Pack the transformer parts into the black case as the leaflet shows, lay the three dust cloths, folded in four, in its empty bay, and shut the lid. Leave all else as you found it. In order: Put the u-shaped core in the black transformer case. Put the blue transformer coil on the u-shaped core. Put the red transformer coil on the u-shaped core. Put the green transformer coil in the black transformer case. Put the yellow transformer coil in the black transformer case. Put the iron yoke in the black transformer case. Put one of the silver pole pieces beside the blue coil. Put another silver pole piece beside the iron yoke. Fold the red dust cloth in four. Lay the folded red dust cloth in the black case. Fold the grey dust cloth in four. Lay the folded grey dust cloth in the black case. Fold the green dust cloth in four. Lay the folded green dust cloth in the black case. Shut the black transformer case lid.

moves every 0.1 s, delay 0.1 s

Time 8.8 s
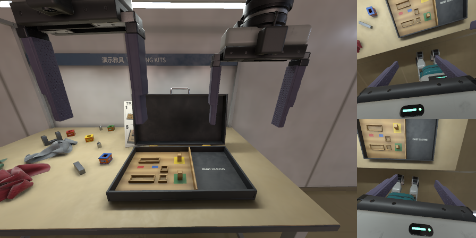C519 R536524312500600500600500490128e573479251 L467516297500600500599500490128e413477253 E506519

hold
E510504
E534513
E567526
E598538
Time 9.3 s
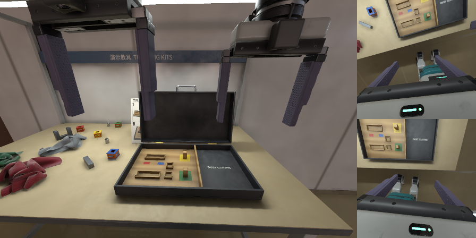C522 R546523307500600500597500478128e576478242 L476515300500600500598500478128e417476263 E513522

E616545
E618546
E601539
E570527
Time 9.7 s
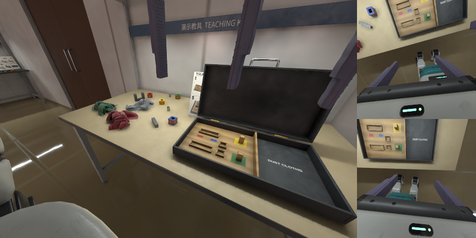C533 R579518276500600500575500434128e574473204 L514511304500600500575500434128e444472299 E541533

hold
hold
hold
hold
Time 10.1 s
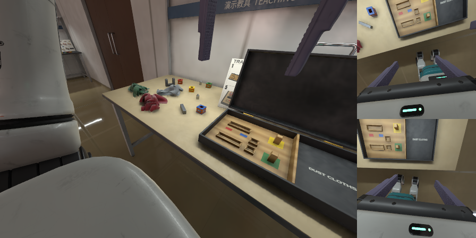C535 R584517266500600500566500425128e570472195 L523509302500600500566500425128e454471306 E549535

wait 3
B500500498
B500500493
B500500487
B501500480
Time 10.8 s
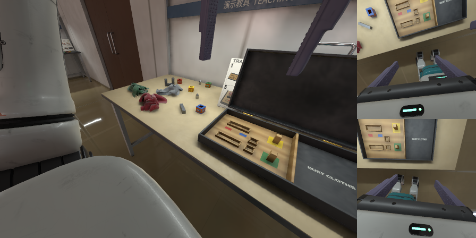C535 R584517266500600500566500425128e570472195 L523509302500600500566500425128e454471306 E549536

B501500473
L501500500 B501500467
R500500499 B501500461
B502500455
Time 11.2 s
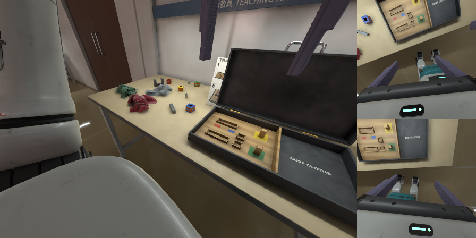C535 R584517266500600500566500425128e570472195 L524509302500600500566500425128e454471306 E549536

B502500450
R501500500 B502500445
B502500440
B502500436
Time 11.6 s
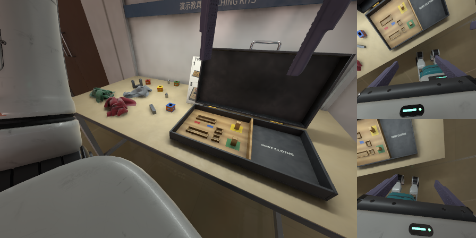C535 R584517266500600500566500425128e570472195 L524509302500600500566500425128e454471306 E549536

R500500499 B502500432
B502500428
L501500499 B502499425
B503499422
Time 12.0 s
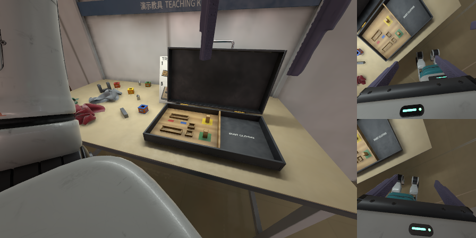C535 R584517265500600500566500425128e570472195 L524509301500600500566500425128e455471306 E549536

B503500420
B503500419
B502500418
B502500417
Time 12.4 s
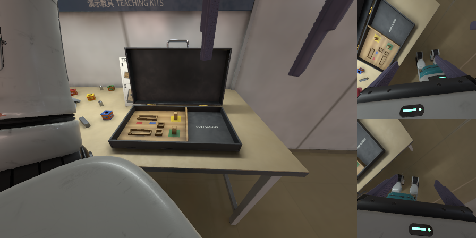C535 R584517265500600500566500425128e570472195 L524509301500600500566500425128e455471306 E549536

B503500417
R500500500 B503500418
B503500420
B503500421
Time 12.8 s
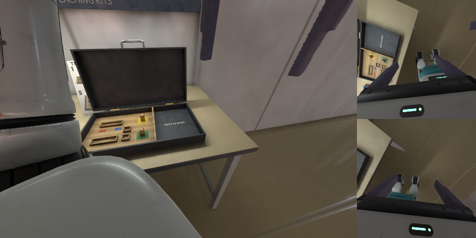C535 R584517265500600500566500425128e570472195 L524509301500600500566500425128e455471306 E549536

B502500423
B502499426
B502499430
B502500433
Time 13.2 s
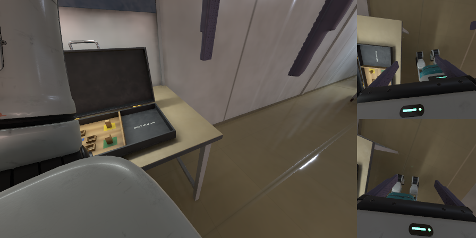C535 R584517265500600500566500425128e570472195 L524509301500600500566500425128e455471306 E549536

B502500437
B502500442
B502500447
L499500500 B502500452
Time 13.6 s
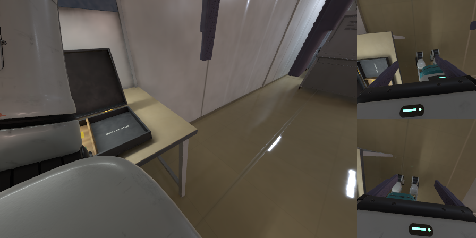C535 R584517265500600500566500425128e570472195 L524509301500600500566500425128e455471306 E549536

B502500457
R500500501 B501500463
B501500469
B501500476
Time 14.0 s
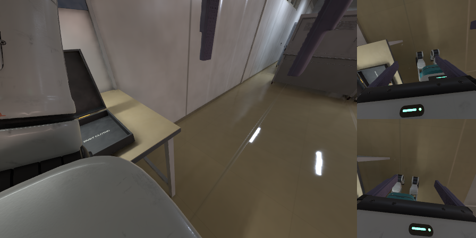C535 R584517266500600500566500425128e570472195 L524509301500600500566500425128e454471306 E549536

L500500501 B500500482
R499500501 L499500501 B500500489
hold
B498500500
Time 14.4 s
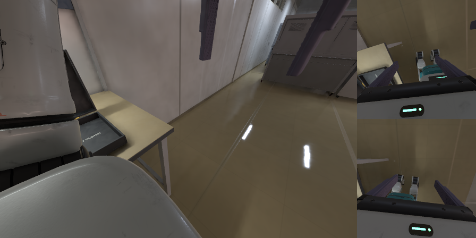C535 R584517266500600500566500425128e570472195 L523509302500600500566500425128e454471306 E549535

B492500500
B485500500
B479500500
B473500500
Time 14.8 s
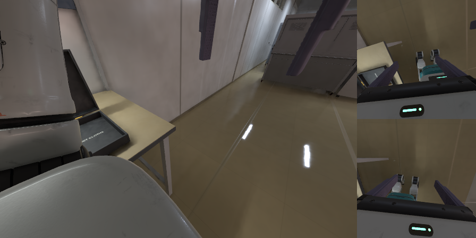C535 R584517266500600500566500425128e570472195 L523509302500600500566500425128e454471306 E549536

B468500500
B463500500
B457500500
B452500500
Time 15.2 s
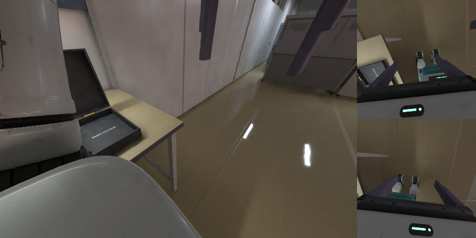C536 R584517266500600500566500425128e570472195 L523510302500600500566500425128e454471306 E549536

B448500500
B444500500
B440500500
B437500500
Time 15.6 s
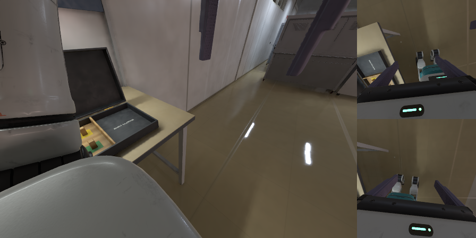C536 R584517266500600500566500425128e570472195 L523509302500600500566500425128e454471306 E549536

B435500500
B432500500
B430500500
B429500500
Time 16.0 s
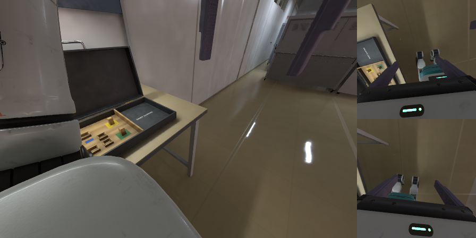C535 R584517266500600500566500425128e570472195 L523509302500600500566500425128e454471306 E549536

B429500500
B428500500
B429500500
B430500500
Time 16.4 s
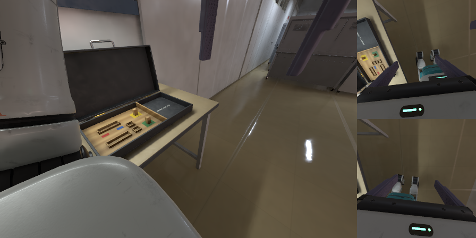C535 R584517266500600500566500425128e570472196 L523509302500600500566500425128e454471306 E549536

B431500501
B433500501
B436500500
B439500500
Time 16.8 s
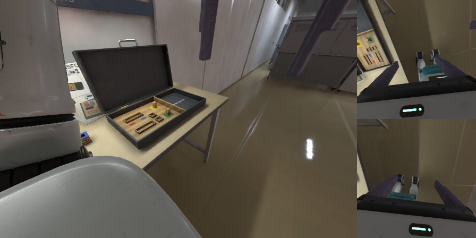C535 R584517266500600500566500425128e570472195 L523509302500600500566500425128e454471306 E549535

B442500500
B445500500
B450500500
B455500500
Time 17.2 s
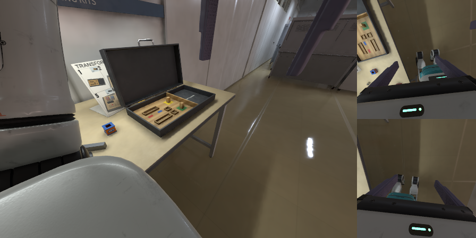C535 R584517266500600500566500425128e570472196 L523509302500600500566500425128e454471306 E549535

B460500500
B465500500
B471500500
B477500500
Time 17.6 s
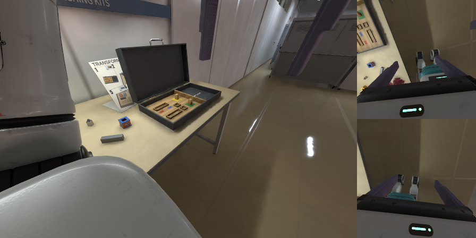C535 R584517266500600500566500425128e570472196 L523509302500600500566500425128e454471306 E549535

B482500500
B488500500
B495500500
B499500505
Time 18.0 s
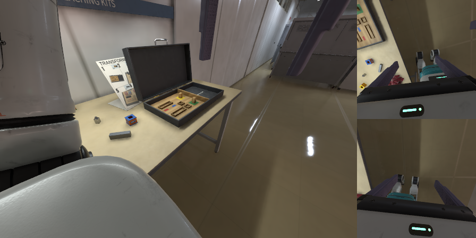C535 R584517266500600500566500425128e570472196 L523509302500600500566500425128e454471306 E549535

B500500517
B500500532
B500500545
R499500501 L499500501 B500500556
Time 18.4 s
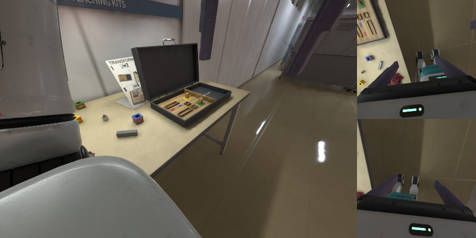C535 R584517266500600500566500425128e570472195 L523509302500600500566500425128e454471306 E549535

B500500564
R499500501 B500500569
B500500570
B500500568
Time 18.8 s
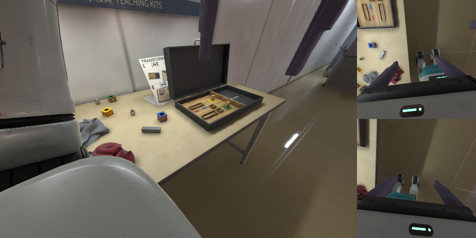C535 R584517266500600500566500425128e570472196 L523509302500600500566500425128e454471306 E549536

B500500562
B500500553
B500500542
R501500499 B500500528
